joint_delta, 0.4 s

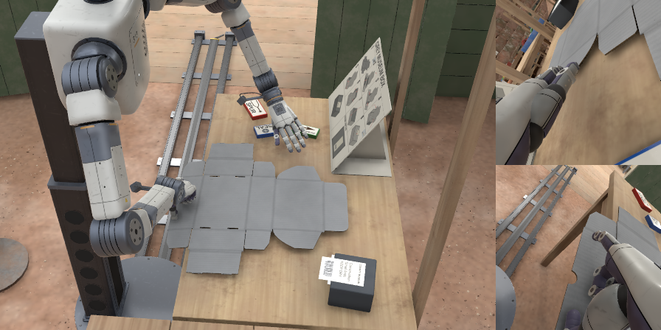R joints 14 39 -86 106 24 -28 -8, 190 -21 791, 0 6 -100, 10 99 6, 59, tips 17 20 106, 27 143 97, 6 44 75, -10 40 66, -21 39 60. L joints 64 45 -134 64 45 34 11, 513 292 810, 30 -14 -94, -33 91 -24, 29, tips 55 -104 74, 27 -143 97, 4 -154 101, -18 -145 98, -39 -123 85. Torso joints 879. Base. Camera 485 -1335 2134, -5 75 -66, 100 6 0

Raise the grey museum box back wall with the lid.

R503496496485505512495499t499499500m500500500r500500500l501500500 L426466583457486498482501t500501500i500500500m500500500r500501499l500500501 B500500500
